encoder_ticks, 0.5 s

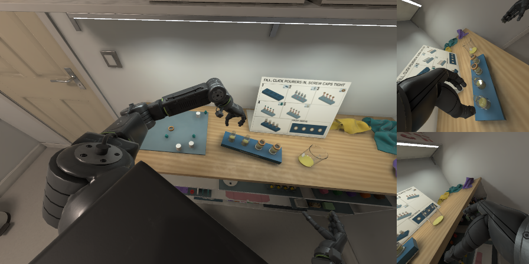R joints -35 28 -2 121 -42 -21 146, 411 -272 919, 77 54 -34, 57 -82 -1, 81, tips 13 -10 103, 18 89 104, 4 90 105, -11 90 102, -24 88 86. L joints 48 45 -47 103 69 -66 -8, 535 148 1015, 1 -2 -100, -63 78 -2, 44, tips 13 -11 105, 20 -67 106, 5 -67 105, -8 -34 56, -18 -33 50. Torso joints 810. Base. Head 36 52. Camera 113 43 1473, 50 36 -79, 59 -81 0
1646,2371,2031,3428,1566,1812,3715,81,13,-10,103,18,89,104,4,90,105,-11,90,102,-24,88,86,2591,2561,1509,3218,2834,1292,1958,44,13,-11,105,20,-67,106,5,-67,105,-8,-34,56,-18,-33,50,810,0,0,2048,2456,2641

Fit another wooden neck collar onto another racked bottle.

1646,2371,2031,3429,1566,1811,3714,81,13,-10,103,18,89,104,4,90,105,-11,90,102,-24,88,86,2265,2615,1818,3202,2810,1374,1935,44,13,-11,105,20,-67,106,5,-67,105,-8,-34,56,-18,-33,50,810,0,0,2048,2456,2641
